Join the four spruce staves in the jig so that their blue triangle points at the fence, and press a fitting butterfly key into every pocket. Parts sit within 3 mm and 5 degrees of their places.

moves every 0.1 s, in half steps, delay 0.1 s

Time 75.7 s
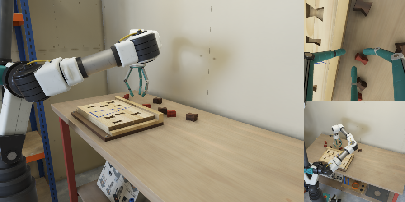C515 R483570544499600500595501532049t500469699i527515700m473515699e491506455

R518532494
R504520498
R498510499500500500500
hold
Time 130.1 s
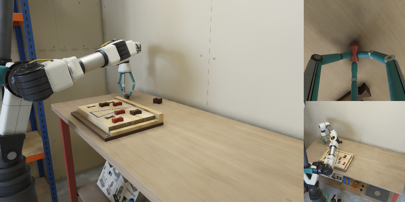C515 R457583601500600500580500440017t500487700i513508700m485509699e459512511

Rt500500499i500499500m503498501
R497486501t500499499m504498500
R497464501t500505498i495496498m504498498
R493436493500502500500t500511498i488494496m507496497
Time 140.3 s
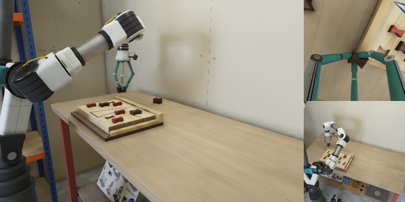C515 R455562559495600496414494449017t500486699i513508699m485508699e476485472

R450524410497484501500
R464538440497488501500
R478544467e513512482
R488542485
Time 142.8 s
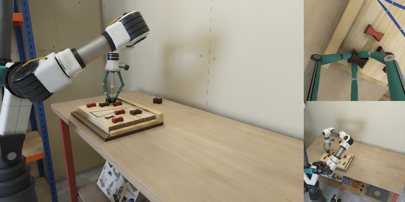C515 R445575545493600494420491441017t500486699i513508699m486508699e481488466

R497514501
hold
R498504499t500509497i485492494m515493495
hold
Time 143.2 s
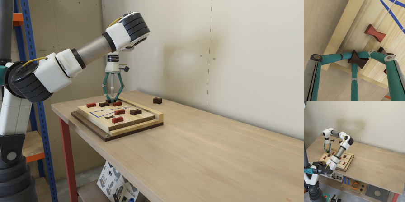C515 R445576545493600494420491441017t500487699i513508699m486509699e481489466

hold
R497500501t500505499i492496498m508496498
R497498501t500499500i500500501m500499500
R497492501i501500500m499500500
R497486501t500498500i501500500m499501500
R497472498t500498500i502501499m499501500
R502458501t500497500m498501500
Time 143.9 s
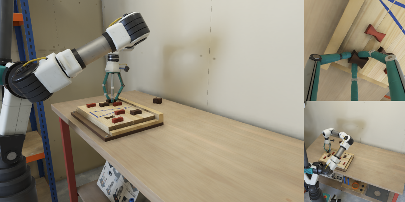C515 R445575545493600494420491441022t500484699i515509700m484510699e481489466

R530456516502504497500t500491501i508504500m493504500
R565462535504508493500t500486500i512507500m488506500
R602474556504510493500t500488500i510506500m491505500e499506513
R628484567504512493500e497512528
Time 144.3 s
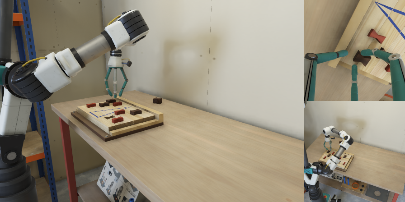C515 R454569549495600496418494443047t500471699i526515700m474515700e480488466

R643492577504514493500
R648496580504514493500
R651498579503514495500
R648500577503514495500
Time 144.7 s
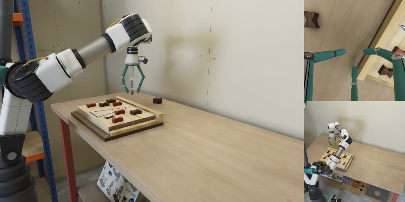C515 R477568562497600498414496450050t500469699i527516700m473516700e479492474

R636502572503512495500
R622508566504512493500
R595518552
R570530536503506495500
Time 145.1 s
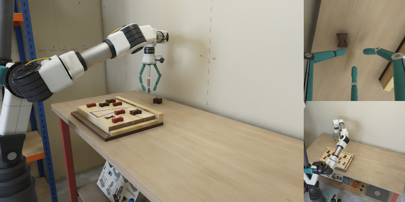C515 R498569573498600499410498456050t500469699i527516700m473516700e476500487

R540536522
R519534512
R504522505
hold
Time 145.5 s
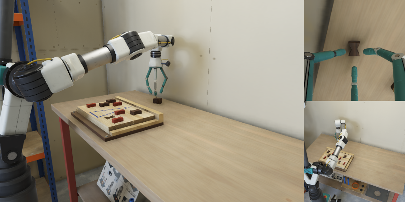C515 R504575576499600500410499457050t500469699i527516700m473516700e476504490

hold
hold
hold
R497512498499502497500t500502500i498498500m503498500
R497526498t500504500i496497500m504497500
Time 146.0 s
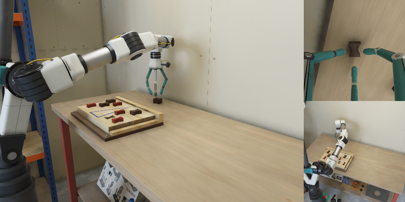C515 R504576576499600500410500457050t500469699i527516700m473516700e476505490

R497538498m504497500
R497538498t500504500i496498500m504498500
R497530498t500504500i496498500m505498500
R496520500t500504500i496498500m505498500
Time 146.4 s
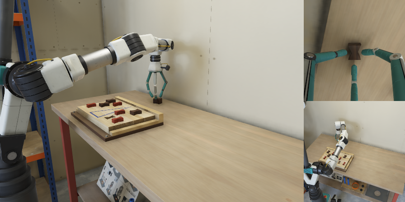C515 R504581576500600500410500457039t500474699i522513699m478513700e477507490

R496512500t500504500i496498500m504497500
Rt500504500i496498500m504497500
Rt500504500i496498500m504497500
Rt500504500i496498500m504498500
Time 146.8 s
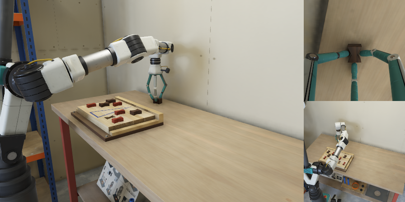C515 R504584576501600500410500457027t500479699i518510699m483509699e477508490

Rt500504500i496498500m504498500
Rt500504500i496498500m504498500
Rt500504500i496497500m505498500
Rt500502499i496497498m505498498
Rt500506498i491494496m510495496
